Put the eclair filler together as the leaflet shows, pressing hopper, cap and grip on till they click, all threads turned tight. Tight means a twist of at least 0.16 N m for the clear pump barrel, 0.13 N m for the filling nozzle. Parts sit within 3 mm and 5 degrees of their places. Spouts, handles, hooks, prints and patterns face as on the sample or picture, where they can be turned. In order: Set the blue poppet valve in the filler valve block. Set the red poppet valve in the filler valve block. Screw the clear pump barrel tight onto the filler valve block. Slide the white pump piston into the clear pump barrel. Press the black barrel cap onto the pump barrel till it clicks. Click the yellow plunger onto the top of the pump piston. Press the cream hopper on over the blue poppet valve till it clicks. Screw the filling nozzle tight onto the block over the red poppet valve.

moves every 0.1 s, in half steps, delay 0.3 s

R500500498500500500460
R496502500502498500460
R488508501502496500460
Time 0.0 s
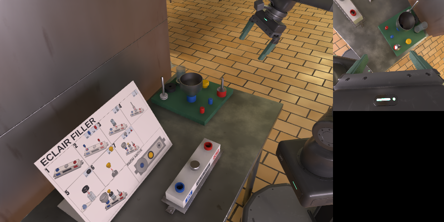C542 R569629468457590503462478590110e642562388

R482512504506490497500
R480514504510482497460
R478516504514476497460
R476516504518472496472
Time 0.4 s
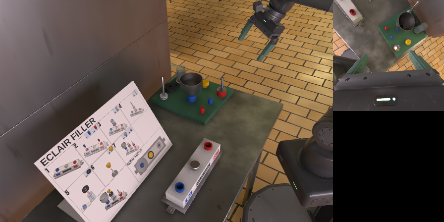C542 R567631469457590504458477588087e641562389

R474518504518468494500
R474518504518466494500
R474518506518466494500
R476518504518466494500
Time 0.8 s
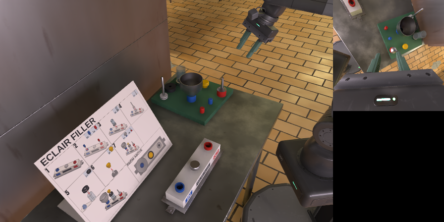C542 R562634470459591506441469574040e639561393

R476520504518466494500
R476518506518466494500
R474518506518468494500
R476518504517468492500
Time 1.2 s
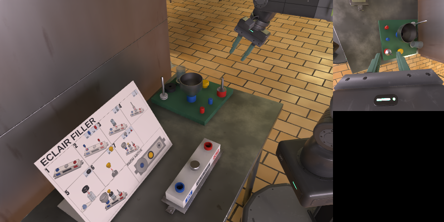C542 R557638471462592508423464552040e635561397

R476518504517466492500
R476520504517466492500
R476520504517466492500
R478520504515466493500
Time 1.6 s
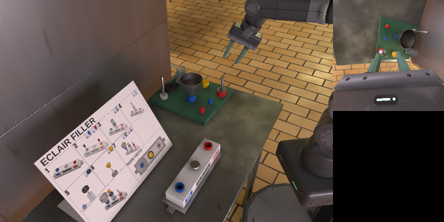C542 R552643473464593510411463526040e631561400

R478520504515466493500
R478520504515466493500
R478522504515466493500
R478522506515466493500
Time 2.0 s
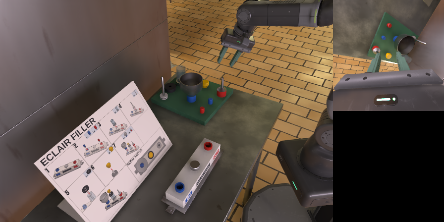C542 R547647474467593512406467498040e627561404

R480522504515466491500
R480522504515466491500
R482524504515466491500
R482524504513466491500
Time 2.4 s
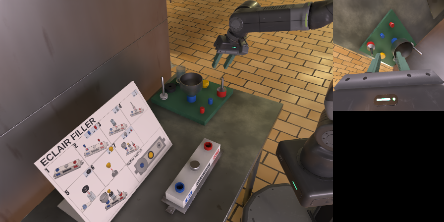C542 R542652475469594515408474471040e622561407

R484526501513466491500
R484526503513466491500
R488526503513466491500
R490526503513468491500
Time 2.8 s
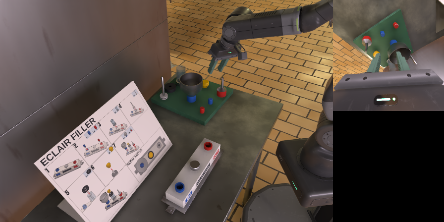C542 R537658476472594517419486443040e616562410

R492524501511472493500
R494524499509478493500
R496520500506484495500
R498518500504490498500
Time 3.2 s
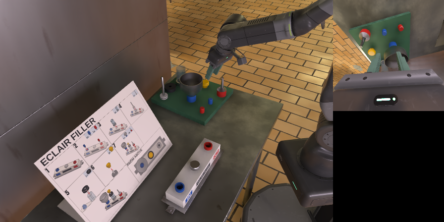C542 R535663477474595519432496427040e612563412

R502512500
R502506498
hold
hold
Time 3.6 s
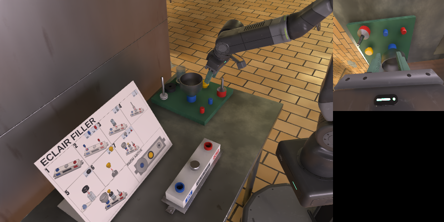C542 R535667477474595520438500421040e609563413

hold
hold
R502498498
hold
R502498498
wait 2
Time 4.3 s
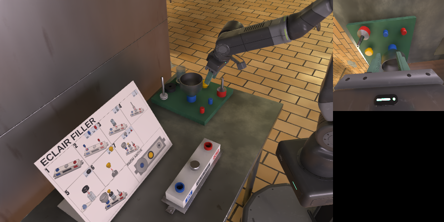C542 R535667477474594520438500421040e609563413

R502506500
R504516502
R506530503
R506544503
R506560503
R504572502
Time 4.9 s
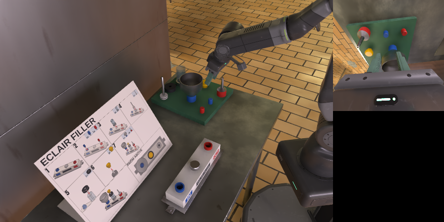C542 R535670477474594520438500421040e608564414

R502572500
R500564500
R502552498
R502540498
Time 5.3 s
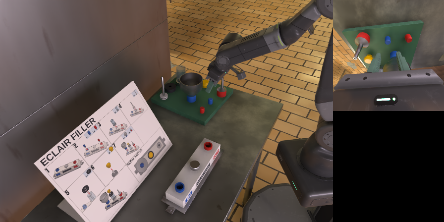C542 R536683478474595520438500422040e599566419

R502526498
R502516498
hold
hold
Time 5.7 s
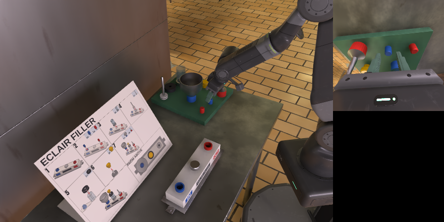C542 R536694478474595520438500421040e593569423

hold
R500500500500500498476
hold
hold
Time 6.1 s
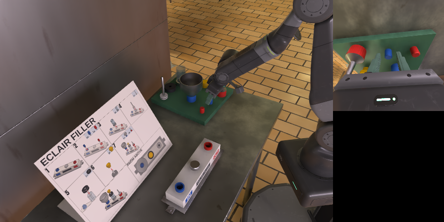C542 R536696478474594520438500422040e593569423

R502498498
hold
hold
hold
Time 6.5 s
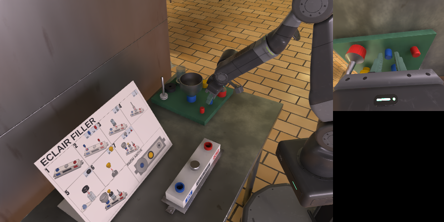C542 R536696478475595520438500422019e592569423

R500498498500500500497
R500498498500500500497
R502498498500500502497
hold
R502498500500500500500
R502494500
R500486498
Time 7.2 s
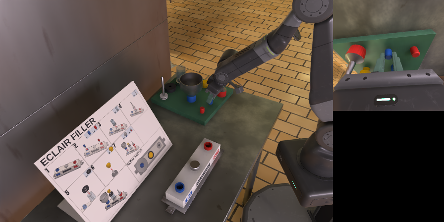C542 R536696478474595520438500421019e593569423

R500468496
R499448494
R494434478500494500500
R486430453500488500500
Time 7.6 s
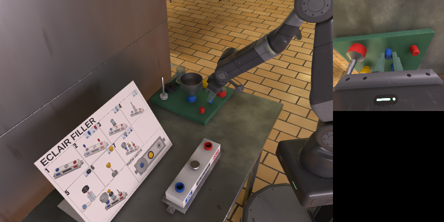C542 R536693478475595520438500422019e595568422

R476440430500484498500
R468460412500482498500
R465478403500482498500
R465490399498482498500
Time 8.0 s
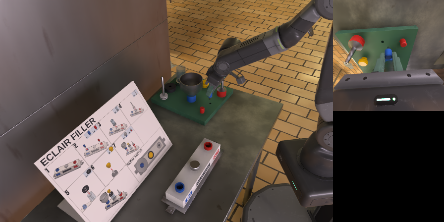C542 R533679469474595518444500417019e604564414

R463494399498482500500
R463498399498480500500
R465498399498480500500
R465498399498482500500
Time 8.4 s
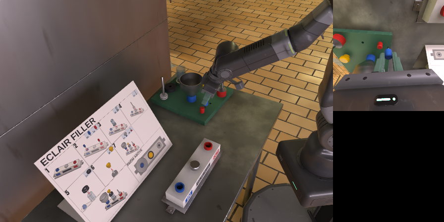C542 R525676448473595514455501410019e607563407

R465498399498482500500
R463500399500480500500
R463498401500480500500
R463498401498480500500
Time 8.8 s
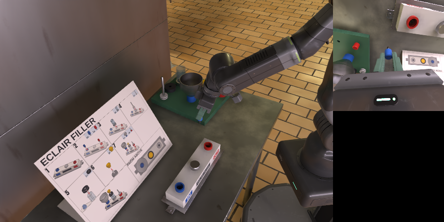C542 R518675427472595510468500405019e605563403

R465498401498480502500
R463498399498482502500
R465498399498482502500
R465500401498480502500
